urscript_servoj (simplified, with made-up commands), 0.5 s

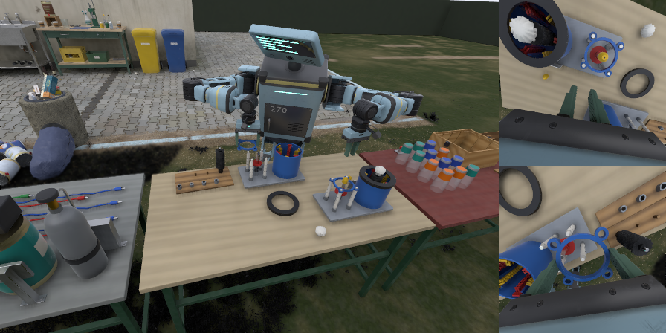R joints 115 47 -93 128 -87 88 -111, 372 -174 226, 0 0 -100, 20 -98 0, 93. L joints 123 65 -95 120 -82 94 85, 407 307 272, 0 0 -100, 50 -86 0, 23. Torso joints 461. Base. Camera 1372 8 833, -79 -13 -59, -19 98 4
right: servoj([2.0091, 0.8118, -1.6293, 2.2292, -1.5141, 1.5387, -1.9308])
right: rq_move(39)
left: servoj([2.1475, 1.1343, -1.6524, 2.0986, -1.4240, 1.6352, 1.4909])
left: rq_move(202)
set_torso([0.461])
set_base([0.000, 0.000, 0.0000])

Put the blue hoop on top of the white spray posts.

right: servoj([1.9344, 0.6492, -1.6916, 2.2250, -1.6213, 1.4667, -2.0134])
right: rq_move(49)
left: servoj([2.1518, 1.1352, -1.6492, 2.1004, -1.4215, 1.6384, 1.4922])
set_torso([0.460])
set_base([0.000, 0.000, 0.0001])
